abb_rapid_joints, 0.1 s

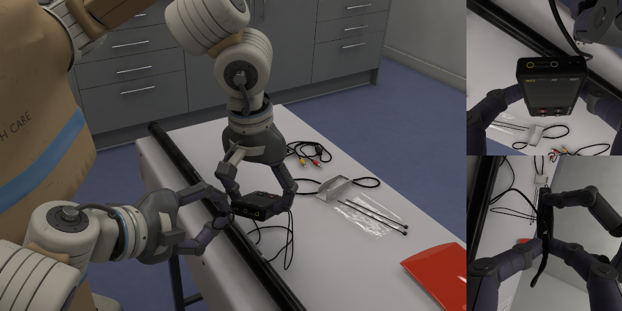R joints 41 8 -32 122 -74 -41 69, 391 59 196, 41 82 -40, 4 43 90, 0, tips 0 -8 145, 0 9 146. L joints 125 1 -118 85 -72 30 162, 430 129 172, 7 11 -99, -99 13 -6, 50, tips 0 41 145, 0 -26 145. Torso joints 468. Camera 564 -370 598, -28 79 -55, 95 32 -2
T_ROB_R: MoveAbsJ [40.8,8.2,-31.5,121.8,-74.1,-41.1,69.2], vmax, fine, tool0;
T_ROB_R: g_MoveTo 0.5;
T_ROB_R: Set_thumb [0.0,-7.6,144.8];
T_ROB_R: Set_index [0.0,9.4,145.6];
T_ROB_L: MoveAbsJ [125.0,1.3,-118.2,85.2,-72.1,30.1,162.3], vmax, fine, tool0;
T_ROB_L: g_MoveTo 50.5;
T_ROB_L: Set_thumb [0.0,40.8,145.2];
T_ROB_L: Set_index [0.0,-26.3,145.2];
Set_torso [468.0];

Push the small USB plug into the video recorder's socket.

T_ROB_R: MoveAbsJ [40.9,8.2,-31.5,121.7,-74.1,-40.8,69.1], vmax, fine, tool0;
T_ROB_R: g_MoveTo 0.0;
T_ROB_R: Set_thumb [0.0,25.4,121.8];
T_ROB_R: Set_index [0.0,-39.6,100.6];
T_ROB_L: MoveAbsJ [125.0,1.2,-118.2,85.1,-72.1,30.2,162.2], vmax, fine, tool0;
T_ROB_L: g_MoveTo 36.0;
T_ROB_L: Set_thumb [0.0,-2.6,130.3];
T_ROB_L: Set_index [0.0,26.7,111.8];
